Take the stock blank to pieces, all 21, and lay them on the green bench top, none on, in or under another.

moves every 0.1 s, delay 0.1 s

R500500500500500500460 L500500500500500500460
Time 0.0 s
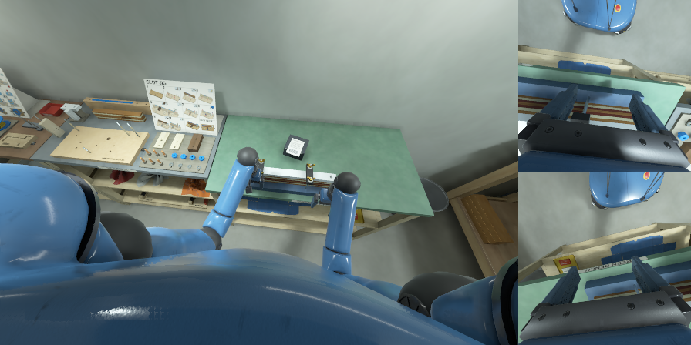C560 R572686313500600500401500517094e556652239 L489686339500600500401500517094e457650270

R498500503503500500460 L502501500503500500460
R494502509507500499460 L505502501508500499460
R488504518516499498500 L508504502517499498500
R482505528528498496460 L512504503528498496460
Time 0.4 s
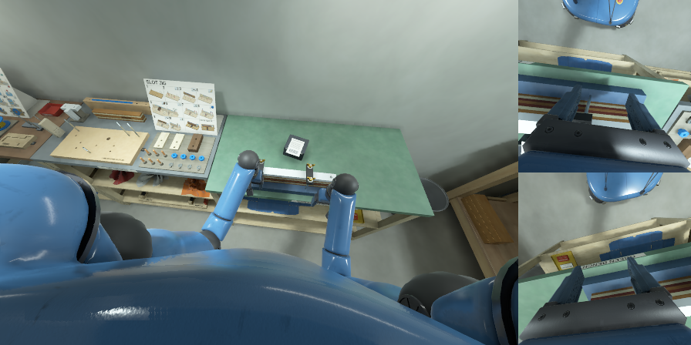C560 R570686316501600508401500517071e555652237 L491686339501600509401499516073e456651267

R479504533536498495466 L513503503534497495464
R479501533537497495500 L513502503535497494500
R482500528531497495500 L512501502530499495500
R486500520521498497500 L510500502521500496500
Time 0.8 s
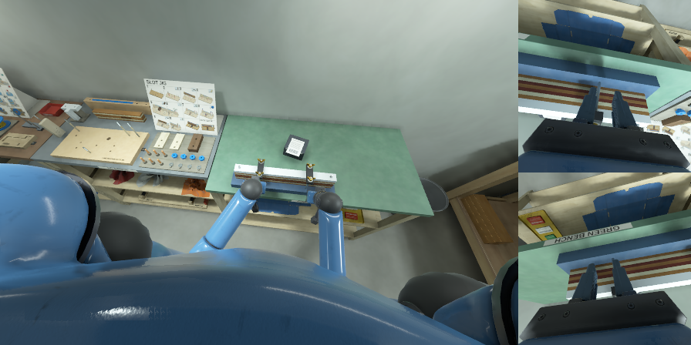C560 R561688331507584555401500513030e554651222 L497688342506584554401499512030e446652250

R492501513511499499500 L507501502512500497500
hold
hold
R500499499501500500500
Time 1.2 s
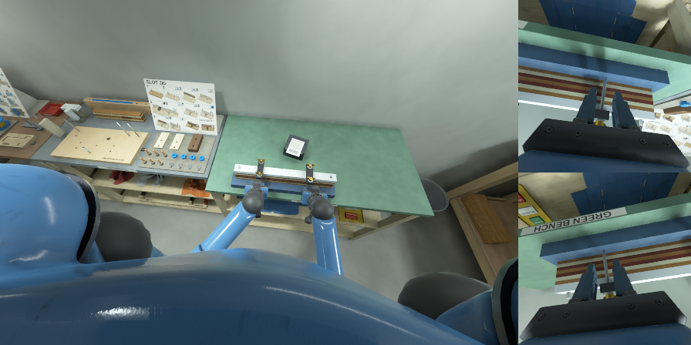C560 R558688334508575566401500512030e555650216 L499688341508574566401500512030e440651243

hold
hold
hold
R501505506 L501505506
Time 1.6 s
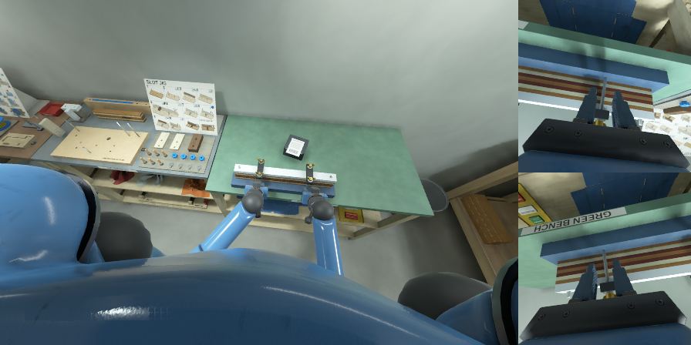C560 R558688335508574566401500512030e555650216 L499688342508574566401500512030e440651244

R502510512 L501509512
R502513517 L502513517
R502515519 L502516519
R502514517 L502514517
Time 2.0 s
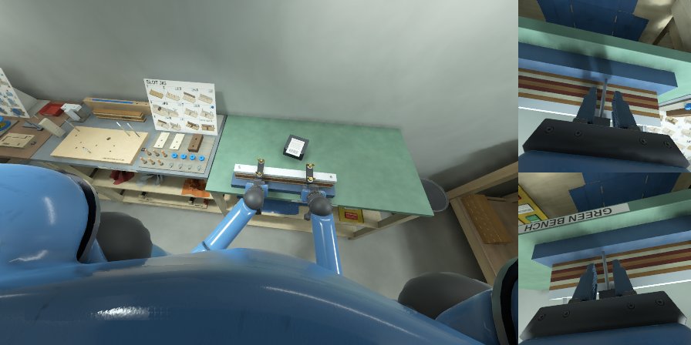C560 R559693340508574566401500512030e555651220 L499693347508574566401500512030e443652246

R502510512 L502510512
R501505506 L501505506
L500501501500499501500
hold
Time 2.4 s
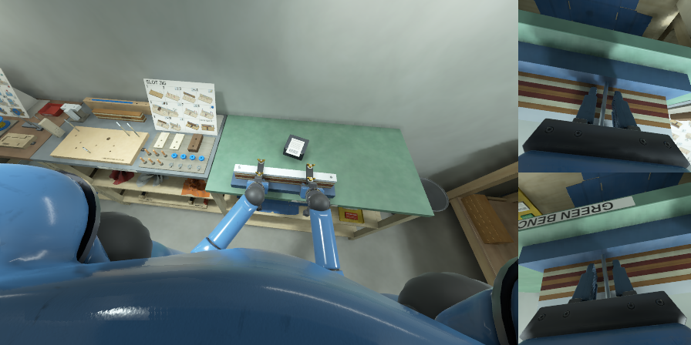C560 R560697345508574566401500512030e555652225 L500697352508574566401500512030e446652249

R500499499500500500470 L500499499500500500470
L500500500
hold
hold
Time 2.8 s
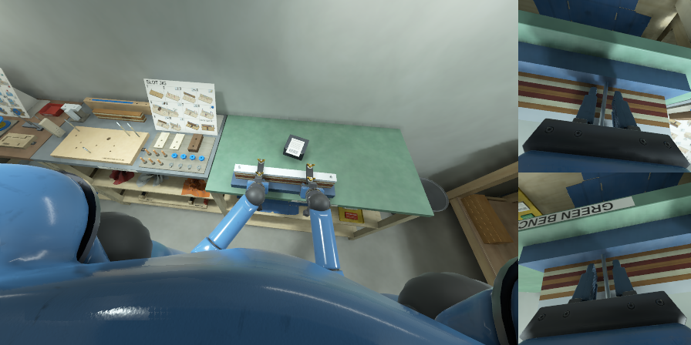C560 R560697345508574566401500512030e555652226 L500697352507575566401500511030e446652250

hold
hold
hold
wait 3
B500498500
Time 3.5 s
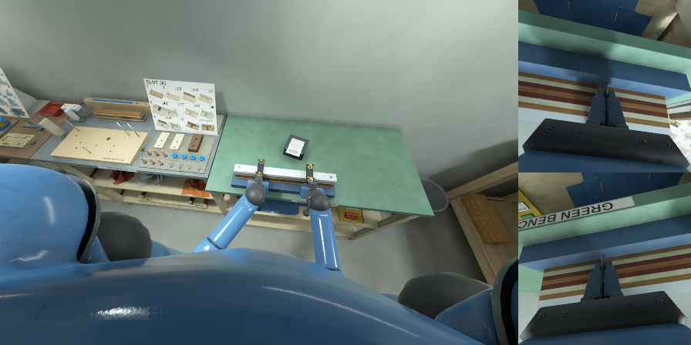C560 R560697345508574566401500512007e555652226 L500697352507575566401500511007e446652250

B501494500
B502487501
B503479501
B503472500
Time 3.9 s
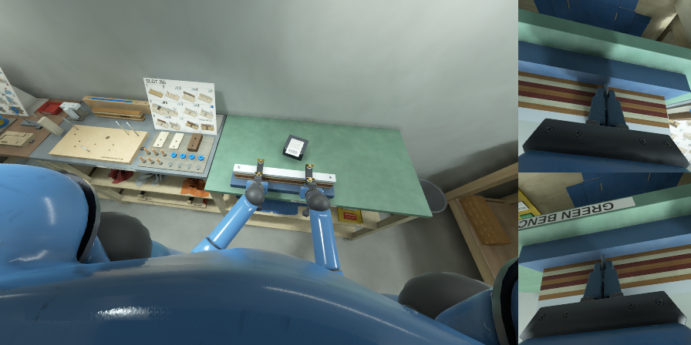C560 R560697344507575566401500511007e557652225 L500697352507575566401500510007e448652250

B504465500
B505459500
B506454501
B507450502
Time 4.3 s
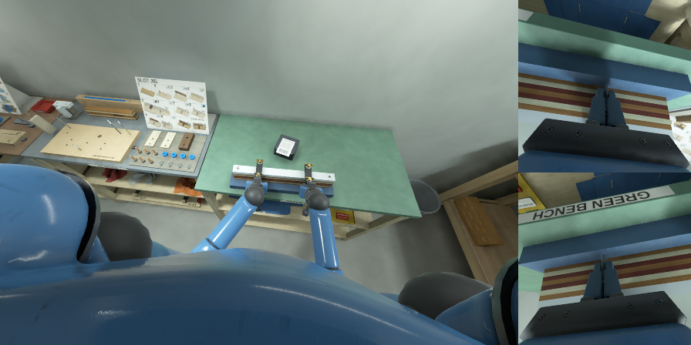C560 R560697345507575566401500510007e555652226 L500697351507575566401500510007e446652249

B507446503
B508444504
B508441504
B508439504
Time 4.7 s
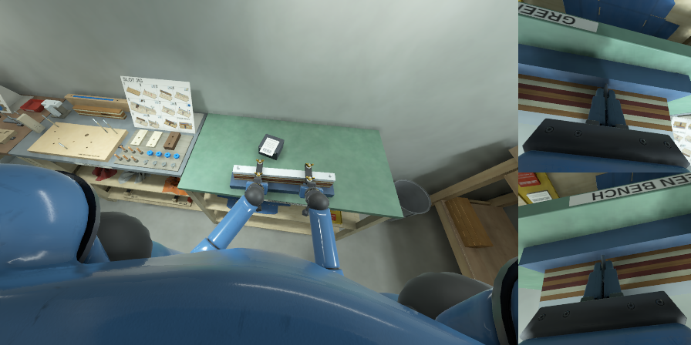C560 R559697345507575566401500511007e554652226 L500698351507575566401500510008e444652249

B508438504
B509437504
B509437504
B508439504
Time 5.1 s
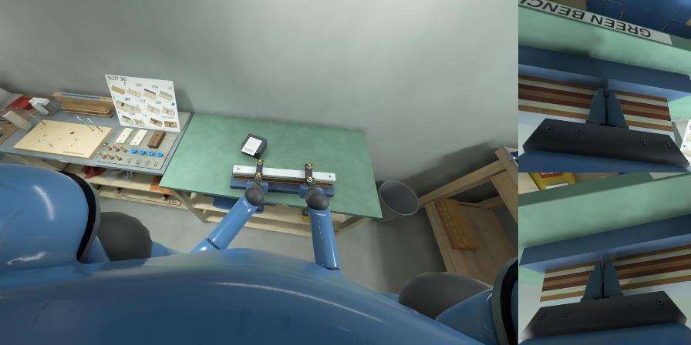C560 R560697345507575566401500511007e557652226 L500698351507575565401500511008e448652249

B508441505
B507444504
L505494502502501500500 B507448503
B506451503
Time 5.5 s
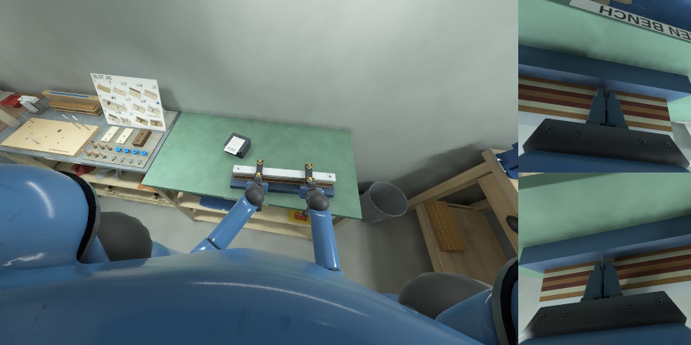C560 R559697344507575566401500511007e553652225 L499698351507575565401500511008e444652249

B506456503
B505462502
B504468502
B503473502
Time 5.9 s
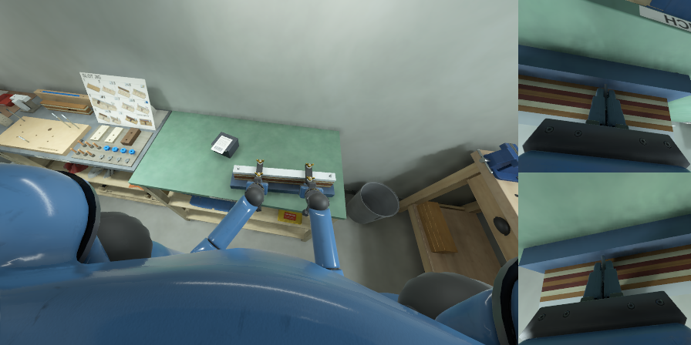C560 R559697345507575566401500511007e553652226 L499698351507575566401500511008e444652249

B503480501
B502488501
B501495500
B503499500
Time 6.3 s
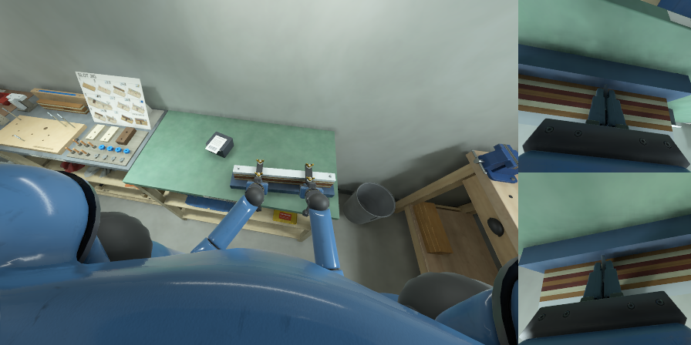C560 R559697345507575566401500511007e555652226 L499698351507575566401500511007e446652249

B509500500
B517500501
B524500501
B530501501
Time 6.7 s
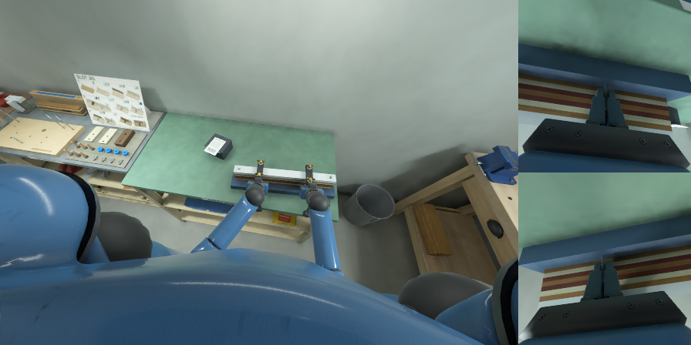C559 R560697345507575565401500511007e556652228 L500698352508575565401500511007e447652252

B534501501
B536500500
B535500500
B533500500
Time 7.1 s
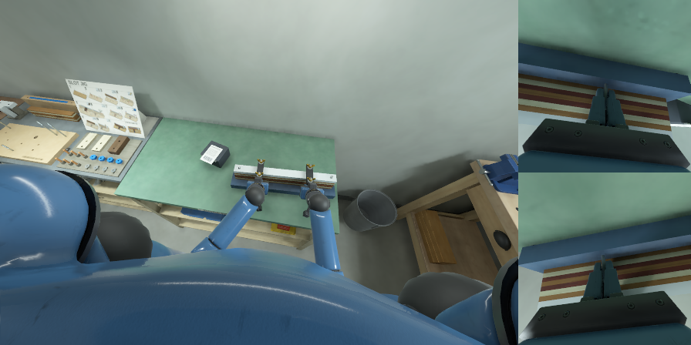C560 R560697344507575566401500511007e555652223 L500698351507575566401500511007e446652248

B531500500
B527500500
B520500500
B513500500
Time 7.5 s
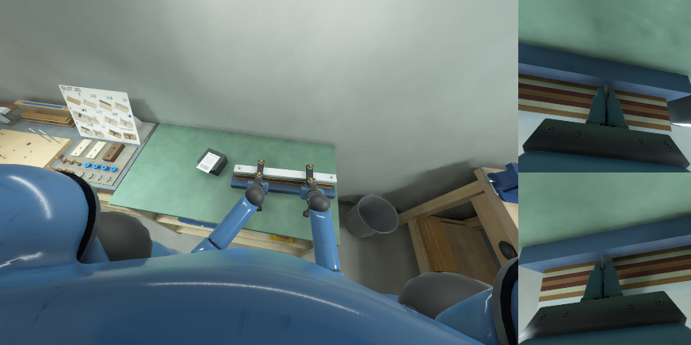C560 R559697344507575566401500511007e555652224 L500698351507575566401500511007e446652248

hold
hold
hold
hold
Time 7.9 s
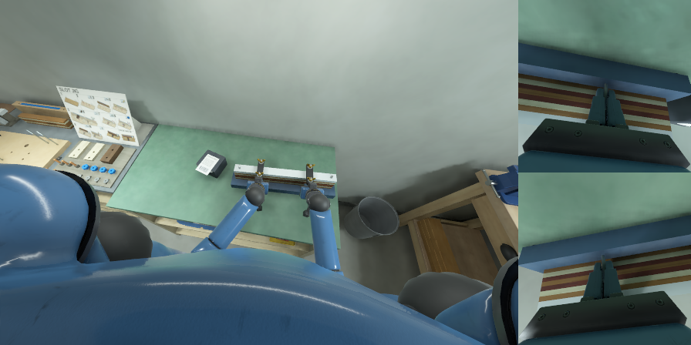C560 R560697344508574566401500512007e555652225 L500698352508574566401500511007e446652250

R499500504 L499500504
R497500509 L498500510
R495500520500501500500 L495500522500501500500
R492500531500502500500 L493500535500502500500
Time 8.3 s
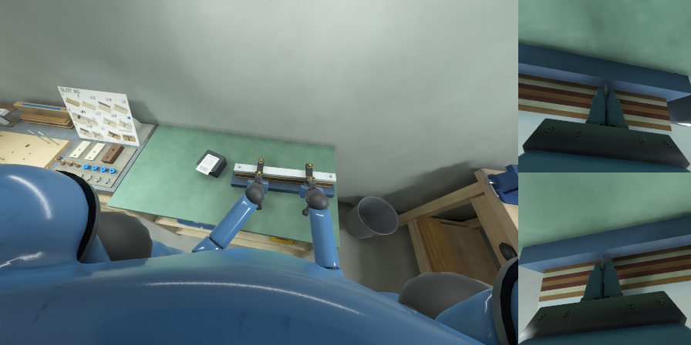C559 R559697347508575566401500512007e555652229 L499698355508575566401500512007e447652253

R490500540 L491500543
R490500541501501500500 L490500543501501500500
R490499537501502500500 L490500538500502500500
R491499531 L491500532
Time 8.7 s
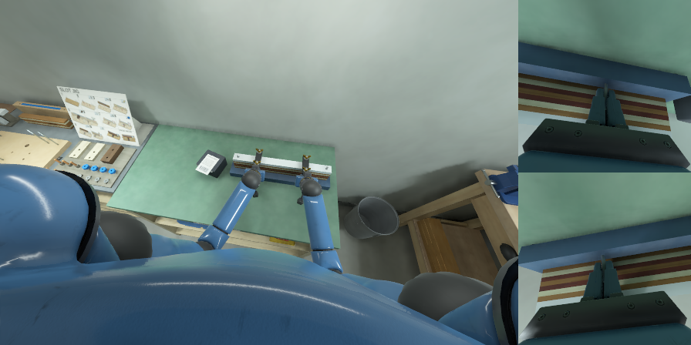C560 R556697360510575566401500515007e555652240 L496698370510575566401500515007e452652259

R493499523501501500500 L493500524500501500500
R495499517501500500523 L495500517500500500523
L497499510
hold
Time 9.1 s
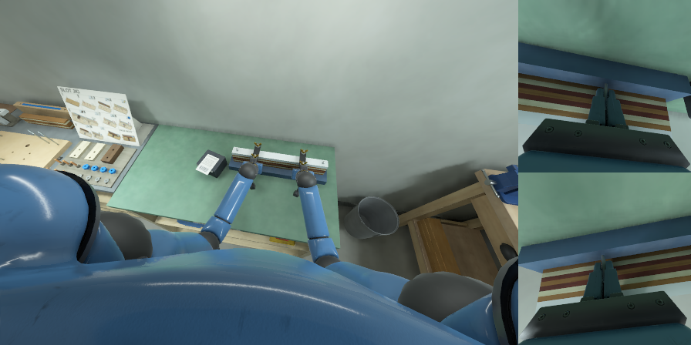C560 R553697368511575565401500517007e553651250 L494698379511575566401500517007e455651268

R499499505501500500500
L499501502500500500500
hold
hold
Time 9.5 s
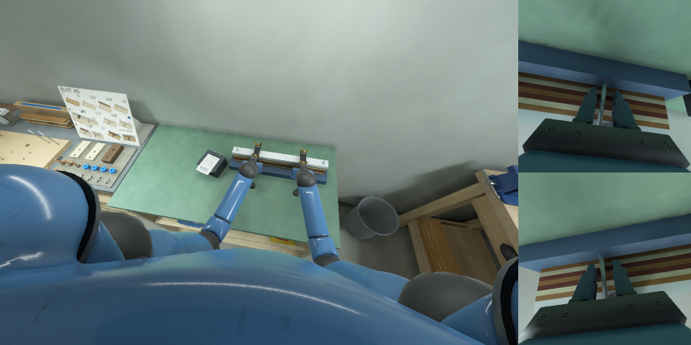C560 R553697368511574566401500517030e554651250 L494698379511574566401500517030e455651268

hold
R500497497 L500497496
R498491490 L498492489
R496485477 L495486476
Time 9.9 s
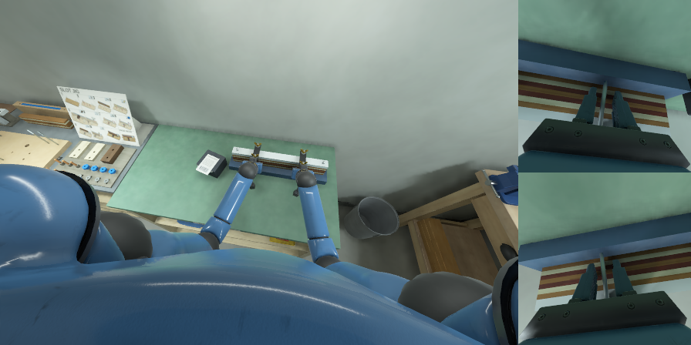C560 R553696366511574566401500517030e554651249 L494696377511574566401500517030e455651266

R494477468499500500500 L494478468
R495474471497503503500 L495474471497503503500
R497472480493508507516 L497472480492508508516
R499469493485516513500 L499469490485516514500
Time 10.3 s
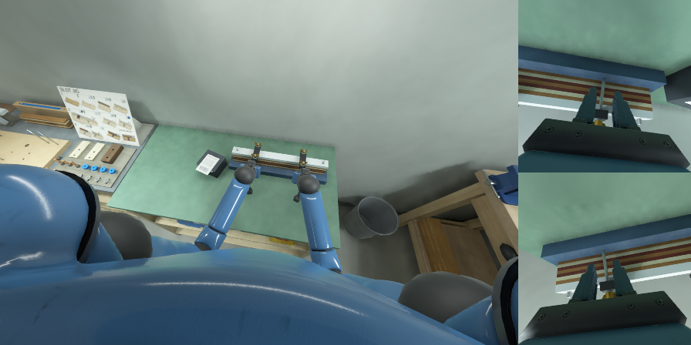C560 R551686356511577563402497520030e555652241 L492686366511577563402497520030e451652259

R501466503478523519500 L501465498478523519500
R503467514473530520500 L503466509473529519500
R504471522471533518500 L504470518470532517500
R505480527473529513500 L505483524473530513500
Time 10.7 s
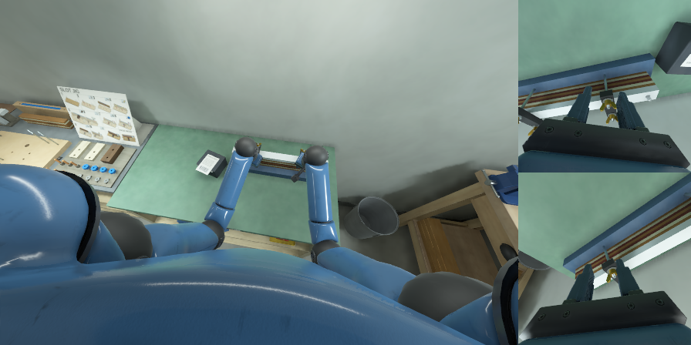C560 R552672357506595531420486558046e553648261 L492672366506595531419486557046e459649276

R506490526478524508500 L505494526478525508500
R504500516486516504500 L504501519485517504500
R502505506493509502500 L503502511492509502500
R500504500497504501500 L501501504
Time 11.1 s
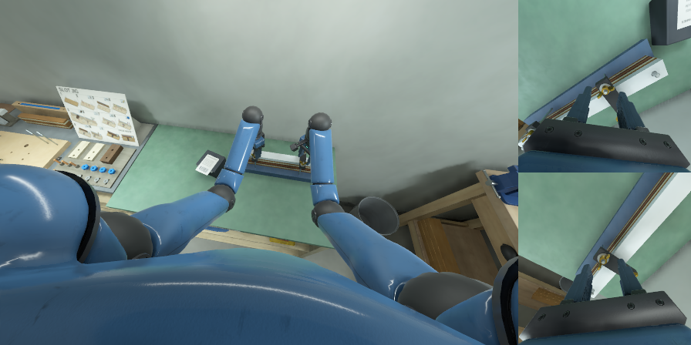C560 R554670366500600502443499582046e554635287 L494670375500600501443500582046e467635301

L500499500500501500500
hold
hold
R500500501
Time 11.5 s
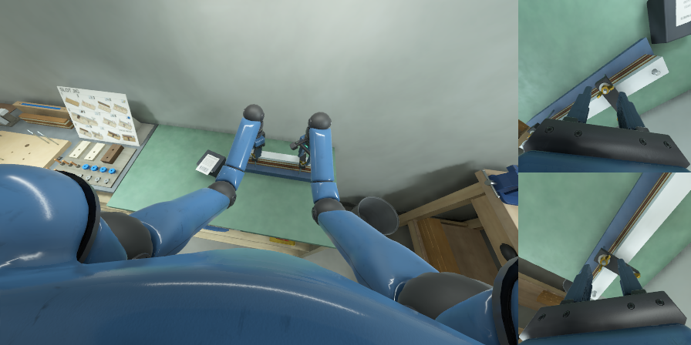C560 R554670367500600500445500583046e555634290 L494670377500600500445500584046e468634305

hold
R500500501 L500499500
L500499500
R500499500
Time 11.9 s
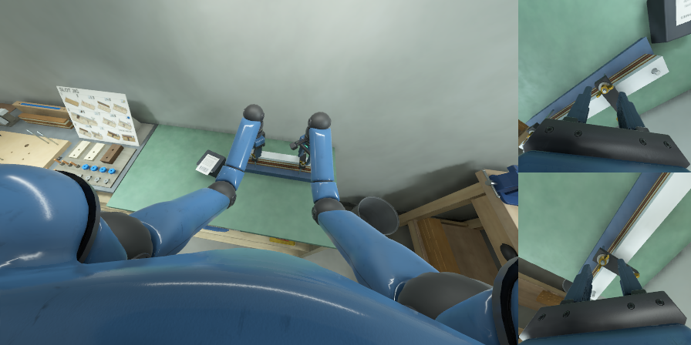C560 R554670367500600500445500583046e554634290 L494670377500600500445500583046e468634304

hold
hold
hold
R499506498 L501506500
R499513496500501499500 L500513499500501500500
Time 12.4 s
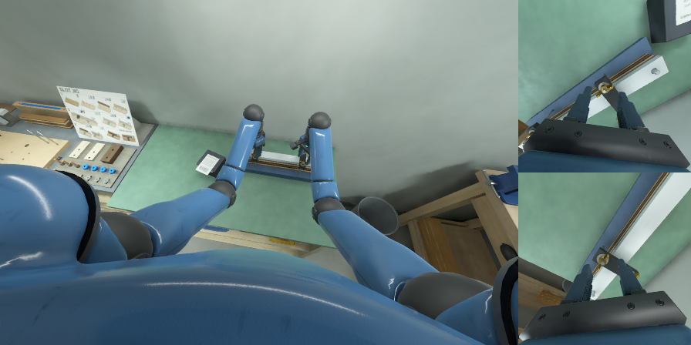C560 R554670367500600500445500583046e555634290 L494670377500600500445500583046e468633305

R499516496 L500516499
R500515498500501500500 L500515499500501500500
R500509499 L500509499
hold
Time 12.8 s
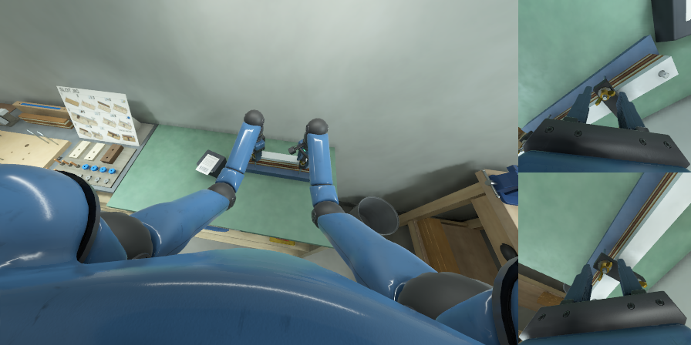C560 R554677366500600500446500584046e554635288 L495677377500600499446500584046e468634304

R500499500500500500500
R500499500500500500460 L500500500501500500460
R500499500500500500460 L500500500500500500460
R500500500500500500460 L500499500500500500460
R500500500
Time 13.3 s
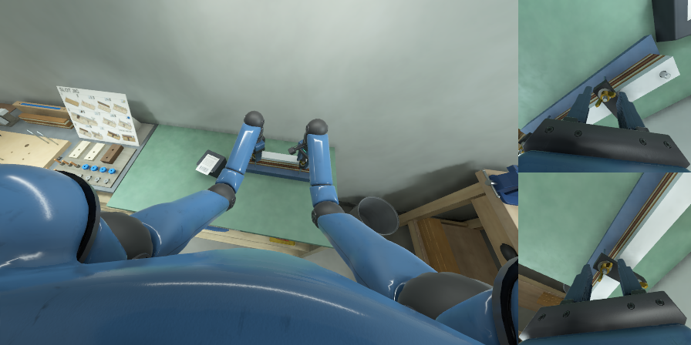C560 R553677366500600500446500584046e554635288 L495678377500600500446500584046e467635303

R500500500500500500460 L500500500500500500460
R500499500500500500470 L500500500500500500471
hold
hold
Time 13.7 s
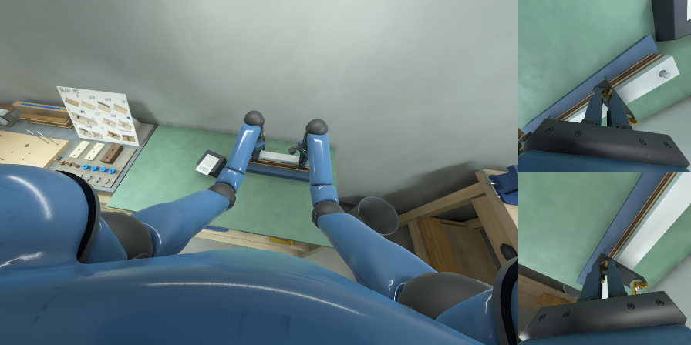C560 R553677366500600500446500584014e554635288 L495677377500600500446500584014e467635303

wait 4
R499499498 L499500499
hold
hold
R499498498500476500500 L499500499500476500500
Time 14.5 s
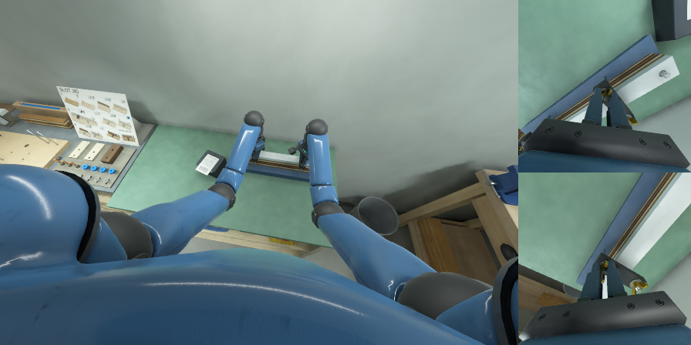C560 R553677366500600500446500584014e554635287 L494677377500600500446500584014e467635303

R499498498500451500500 L499499499500451500500
R499498498499443500500 L499499498500443500500
R499498498499443500500 L499499498500443500500
R499498498500442500500 L500499498500443500500
